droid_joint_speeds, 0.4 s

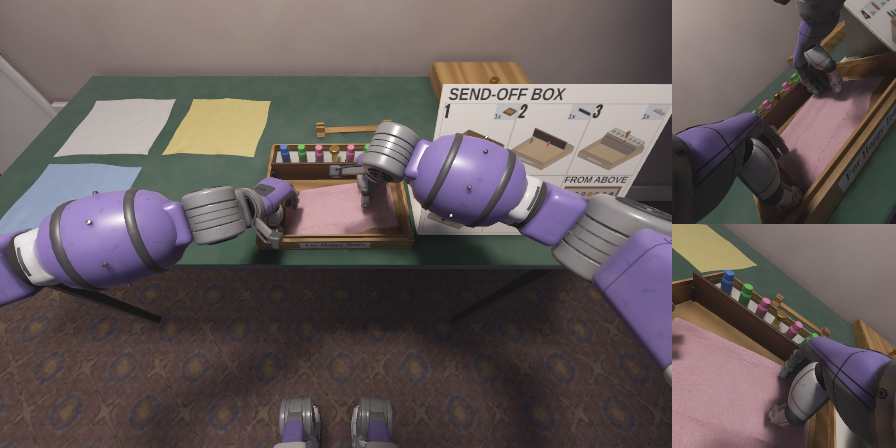R joints 79 30 -72 99 30 -78 65, 537 -65 821, -8 0 -100, 100 0 -8, 44, tips 15 18 124, 21 77 125, 4 77 125, -12 75 122. L joints 72 52 -77 121 17 -57 62, 473 108 821, 13 -4 -99, -93 33 -14, 51, tips 15 -11 124, 21 -77 125, 4 -77 125, -12 -78 121. Torso joints 428. Base. Head 0 58. Camera 156 0 1295, 53 0 -85, 0 -100 0

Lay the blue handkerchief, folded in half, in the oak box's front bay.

[0.04, 0.10, 0.05, 0.20, 0.03, -0.10, 0.02, 0.52, 0.000, 0.000, 0.000, 0.000, 0.000, 0.000, 0.000, 0.000, 0.000, 0.000, 0.000, 0.000, 0.15, -0.14, 0.11, -0.02, 0.23, -0.39, 0.07, 0.52, 0.000, -0.003, -0.001, 0.000, 0.000, 0.000, 0.000, 0.000, 0.000, 0.000, 0.000, 0.000, 0.000, 0.000, 0.000, 0.000, 0.00, 0.00]
